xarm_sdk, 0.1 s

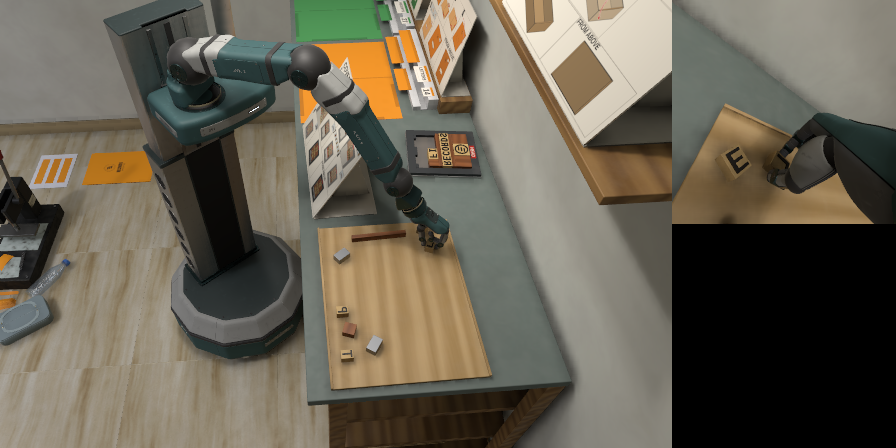R 674 304 30, 3 -5 -100, 87 49 0, 9, tips 15 30 125, 15 65 125, 6 43 70. Base. Camera 1162 -463 1172, -48 41 -77, 65 76 0
arm.set_servo_cartesian([673.9, 303.7, 30.0, -180.0, 3.1, 119.3])
arm.set_gripper_position(81)
arm.move_thumb(15.0, 30.1, 124.7)
arm.move_index(15.5, 65.1, 125.2)
arm.move_middle(6.3, 43.5, 69.5)
base.move(0.0, 0.0, 0.0)

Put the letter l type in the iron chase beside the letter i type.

arm.set_servo_cartesian([673.9, 303.8, 45.4, -180.0, 3.0, 119.4])
arm.set_gripper_position(0)
arm.move_thumb(16.0, 35.6, 123.1)
arm.move_index(16.1, 59.8, 123.9)
arm.move_middle(6.3, 43.4, 67.1)
